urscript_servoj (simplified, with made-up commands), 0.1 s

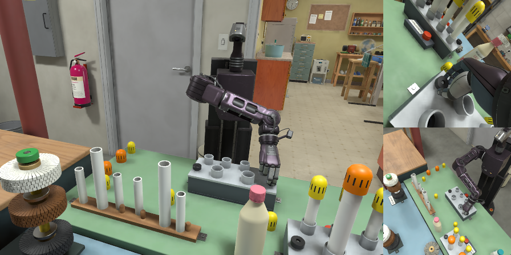R joints 102 3 -111 89 64 -70 96, 535 99 982, 0 0 -100, 100 -1 0, 23, tips 14 20 105, 16 60 106, 2 52 103, -9 36 47, -18 35 42. Torso joints 675. Base. Camera 1281 -121 1451, -93 -6 -37, -8 100 3
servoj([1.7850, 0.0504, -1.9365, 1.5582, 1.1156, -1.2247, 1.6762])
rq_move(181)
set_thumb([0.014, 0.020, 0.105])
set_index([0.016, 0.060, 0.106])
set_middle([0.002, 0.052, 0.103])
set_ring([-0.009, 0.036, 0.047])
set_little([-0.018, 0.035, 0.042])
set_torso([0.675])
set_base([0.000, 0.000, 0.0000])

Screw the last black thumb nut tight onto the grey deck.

servoj([1.7881, 0.0773, -1.9294, 1.5784, 1.1082, -1.1743, 1.6001])
rq_move(144)
set_thumb([0.012, 0.012, 0.104])
set_index([0.015, 0.066, 0.106])
set_middle([0.002, 0.062, 0.104])
set_ring([-0.009, 0.035, 0.048])
set_little([-0.018, 0.035, 0.043])
set_base([0.000, 0.000, 0.0011])
